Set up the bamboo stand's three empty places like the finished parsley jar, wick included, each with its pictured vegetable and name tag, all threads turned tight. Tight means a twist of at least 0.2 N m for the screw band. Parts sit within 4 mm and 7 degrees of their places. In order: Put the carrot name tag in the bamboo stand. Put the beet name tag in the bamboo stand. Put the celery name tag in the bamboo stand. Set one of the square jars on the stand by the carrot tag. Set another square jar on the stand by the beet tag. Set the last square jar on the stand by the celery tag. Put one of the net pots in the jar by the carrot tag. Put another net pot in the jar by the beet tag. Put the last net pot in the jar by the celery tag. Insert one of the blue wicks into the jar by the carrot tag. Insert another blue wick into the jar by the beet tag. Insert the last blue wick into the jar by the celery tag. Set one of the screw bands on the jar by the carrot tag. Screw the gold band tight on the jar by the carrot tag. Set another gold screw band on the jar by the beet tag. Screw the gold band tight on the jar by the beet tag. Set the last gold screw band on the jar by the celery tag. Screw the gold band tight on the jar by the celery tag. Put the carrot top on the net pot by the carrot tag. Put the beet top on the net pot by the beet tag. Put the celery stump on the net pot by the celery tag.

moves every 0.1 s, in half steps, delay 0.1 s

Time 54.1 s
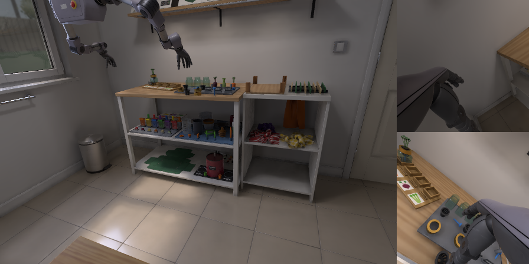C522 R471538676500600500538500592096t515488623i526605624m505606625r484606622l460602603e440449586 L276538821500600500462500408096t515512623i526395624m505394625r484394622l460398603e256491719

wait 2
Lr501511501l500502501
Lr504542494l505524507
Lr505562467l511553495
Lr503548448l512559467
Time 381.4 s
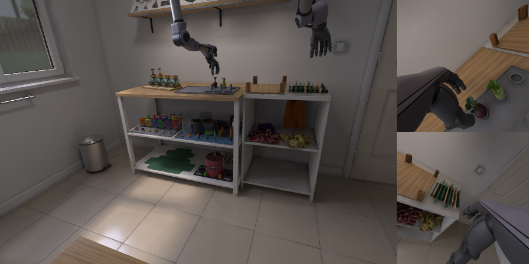C522 R660521558500600500567500574096t515488623i526605624m505606625r484606622l460602603e600432484 L535556711500600500446500416056t515489624i524418625m505418625r489460566l473463559e477489626

hold
hold
hold
L499516498
L499534498
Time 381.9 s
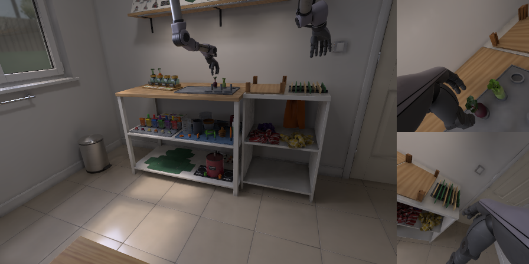C522 R660521558500600500567500574096t515488623i526605624m505606625r484606622l460602603e600432484 L534557712500600500446500416056t515489624i524418625m505418625r489460566l473463559e477489627

L499546498
L502550499t500497500i500502500m500502500
L502554499t500494500i500505500m500505500
L500554500t500494500
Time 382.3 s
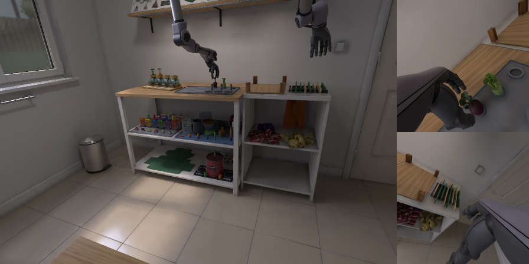C522 R660521558500600500567500574096t515488623i526605624m505606625r484606622l460602603e600432484 L534565711500600500446500416055t515488624i524418625m505418625r489460566l473463559e479489628

L498548501t500495500i500505500m500505500
L500540500t500496500i500505500m500505500
L500522500t500496500i500505500m500505500
L500508500t500496500i499505500m500505500
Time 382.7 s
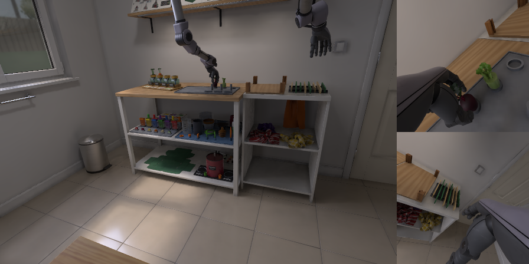C522 R660521558500600500567500574096t515488623i526605624m505606625r484606622l460602603e600432484 L534575711500600500446500416041t515481624i523425625m505425625r489460566l473463559e482488633

Lt500496500i499505500m500505500
Lt500496500i499506500m500505500
Lt500501500i500500499m500505500
Lt500498500i500502500m500501500
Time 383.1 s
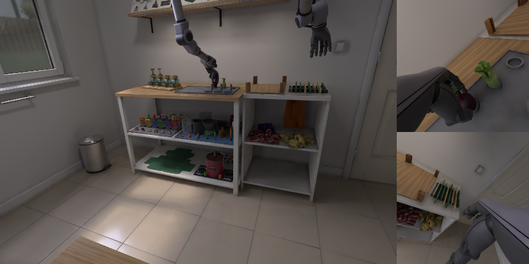C522 R660521558500600500567500574096t515488623i526605624m505606625r484606622l460602603e600432484 L534576711500600500446500416033t515479625i523430626m505431625r489460566l473463559e482488633

Lt501492498i500504499m500501499r500500499l500500499
Lm500500499r500500497l500500497
Lt500493499m500502499
Lr500500497l500500497
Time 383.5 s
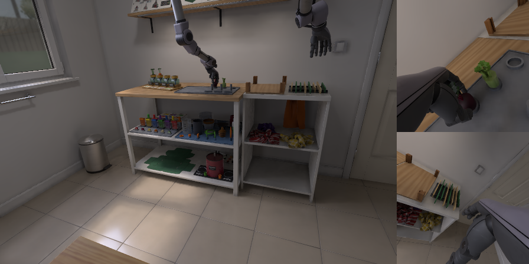C522 R660521558500600500567500574096t515488623i526605624m505606625r484606622l460602603e600432484 L534576711500600500446500416032t515478624i523430626m505431625r489460565l473463558e482488633

Li500505499r500500497l500499498
Lt501494499
L500496500r500499498l500499499
L500478500t501493499l500499499
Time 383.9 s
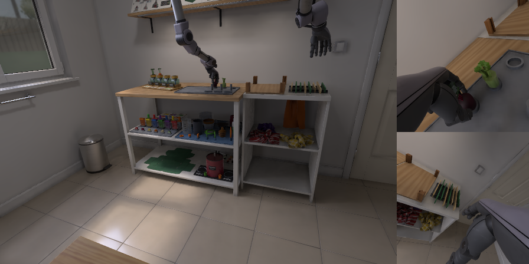C522 R660521558500600500567500574096t515488623i526605624m505606625r484606622l460602603e600432484 L534576711500600500446500416032t515478624i523430625m505431625r489460561l473462555e482488633

L500460500r500499499
L498450501500498500500m500503499l500500499
L493450504
L479460511500494500500
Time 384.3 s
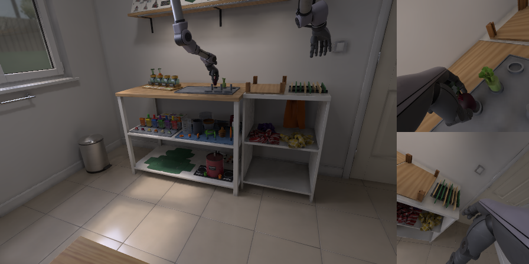C522 R660521558500600500567500574096t515488623i526605624m505606625r484606622l460602603e600432484 L534569711500600500447500415032t515478624i523430625m505431625r488459559l473461554e480488630

L459470521500490500500
L430474531500484500500
L406470541500480500500
L388468548501474502500
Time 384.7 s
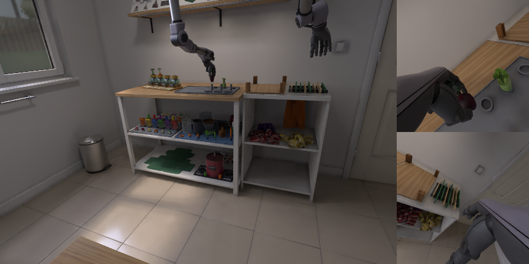C522 R660521558500600500567500574096t515488623i526605624m505606625r484606622l460602603e600432484 L526562715500600500453500412032t515478624i523430625m505431625r488459559l473461553e472489629

L381466553501472502500
L378464555500472500500
L378464555500472500500
L378464555500470500500
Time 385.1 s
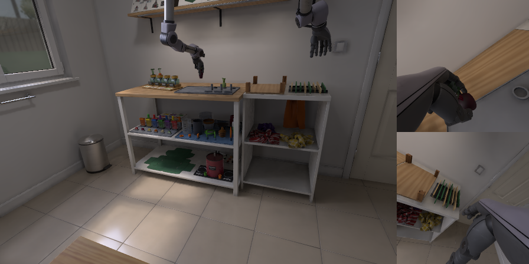C522 R660521558500600500567500574096t515488623i526605624m505606625r484606622l460602603e600432484 L502555726500600500470500405032t515478624i523430625m505431625r488459559l473461553e454487635

L375464554501470502500
L377464553501472502500
L380466554500472500500
L376466556500470500500
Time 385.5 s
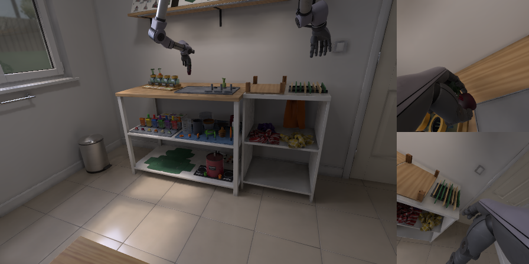C522 R660521558500600500567500574096t515488623i526605624m505606625r484606622l460602603e600432484 L476548737500600500490500400032t515478624i523430625m505431625r488459559l473461553e434479644

L376468556500470500500
L373478555499470503500
L375490554499472503500
L388498550501474502500
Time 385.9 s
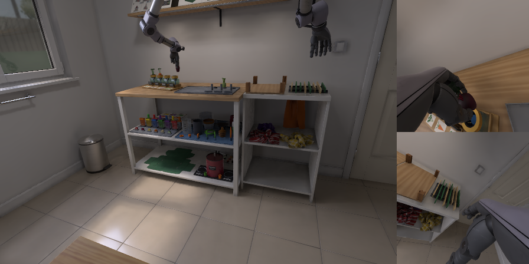C522 R660521558500600500567500574096t515488623i526605624m505606625r484606622l460602603e600432484 L451542748500600500512500401032t515478624i523430625m505431625r488459559l473461553e420466654

L403500543501476502500
L430506531500484500500
L452512520500490500500
L474524511501494502500
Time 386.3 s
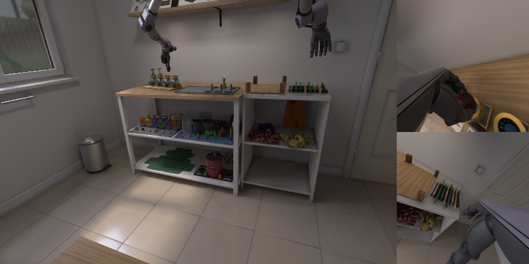C522 R660521558500600500567500574096t515488623i526605624m505606625r484606622l460602603e600432484 L429542758500600499528499404032t515478624i523430625m505431625r488459559l473461553e418461661

L491532505
L500524500
hold
hold
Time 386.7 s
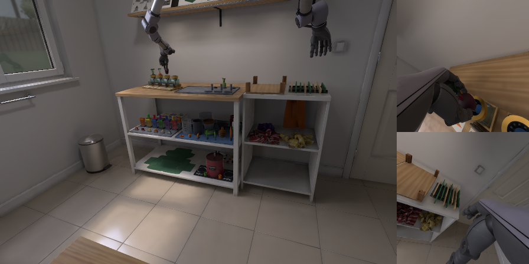C522 R660521558500600500567500574096t515488623i526605624m505606625r484606622l460602603e600432484 L427547759500600500530500405032t515478624i523430625m505431625r488459559l473461553e423464661

hold
hold
L500500500
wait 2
L498508501503500492500
L494516501503500487500
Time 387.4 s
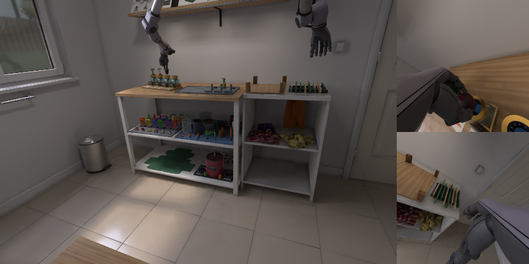C522 R660521558500600500567500574096t515488623i526605624m505606625r484606622l460602603e600432484 L427547759500600500530500405032t515478624i523430625m505431625r488459559l473461553e423465661

L494528501503500492500
L498534501503500496500
L504538498
L502534499t501495499i500503500m500502500
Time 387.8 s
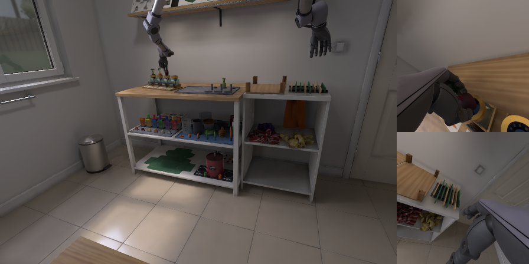C522 R660521558500600500567500574096t515488623i526605624m505606625r484606622l460602603e600432484 L426552759505600502530500405032t515478624i523430625m505431625r488459559l473461553e426467662

L500520500t500498500i500501500m500501500
L498508501t500501500i500499500m500499500
hold
Lt500501500i500499500m500499500
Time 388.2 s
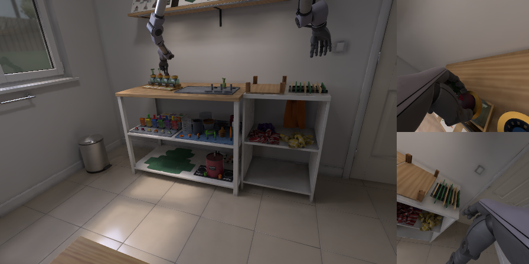C522 R660521558500600500567500574096t515488623i526605624m505606625r484606622l460602603e600432484 L426557759505600502530500405034t515479625i523429626m505431625r488459559l473461553e431469663

Lt500501500i500499500m500499500
Lt500503500i500497500m500497500
Lt500506500i501493500m500493500r500501502l500501502
Li501493500m500492500r500501504l500501504
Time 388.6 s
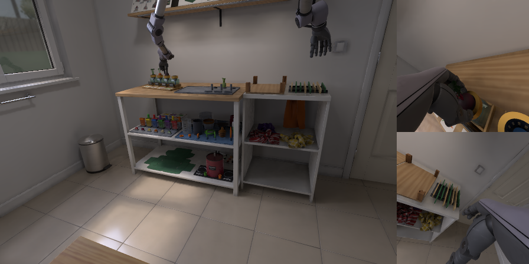C522 R660521558500600500567500574096t515488623i526605624m505606625r484606622l460602603e600432484 L426557759505600502530500405039t515481625i523427626m505428625r488459559l473461554e431469663

Lr500501505l500501504
Ll500500503
L500494500r500500502l500500502
L500476500
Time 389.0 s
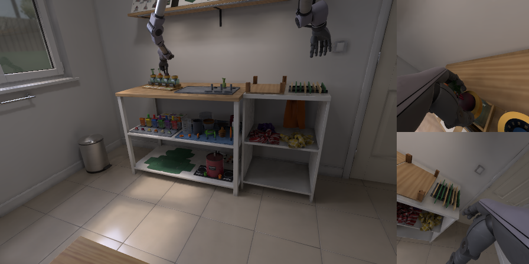C522 R660521558500600500567500574096t515488623i526605624m505606625r484606622l460602603e600432484 L426557759505600502530500405049t515485625i523421626m505421625r489460564l473462558e431469663

L498454501r500500501l500500501
L498430501
L500416500
L505428497
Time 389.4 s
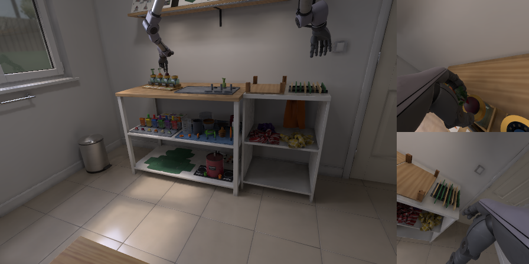C522 R660521558500600500567500574096t515488623i526605624m505606625r484606622l460602603e600432484 L426546759505600502530501405050t515486625i523421626m505421625r489460566l473462559e418461661

L517450494497504499500
L533472486497510499500
L552486478500516500500
L577502466500526500500
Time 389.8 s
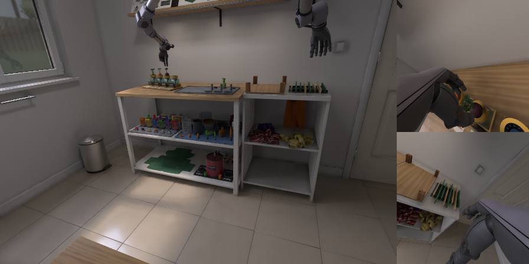C522 R660521558500600500567500574096t515488623i526605624m505606625r484606622l460602603e600432484 L430536758505600501527500404050t515486625i523421626m505421625r489460566l473462559e412455661

L599512457498532501500
L616518450498536501500
L625520446501540502500
L627522445500540500500
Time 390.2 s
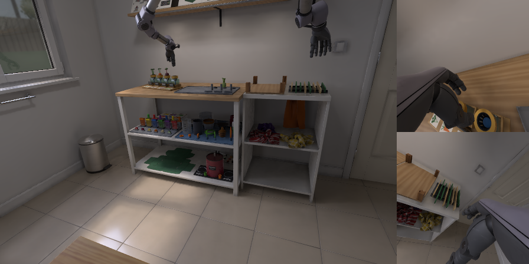C522 R660521558500600500567500574096t515488623i526605624m505606625r484606622l460602603e600432484 L449538749504600500507500400050t515486625i523421626m505421625r489460566l473462559e414460656

L629522444500540500500
L628520447500540500500
L625522446498540501500
L625522446498540501500
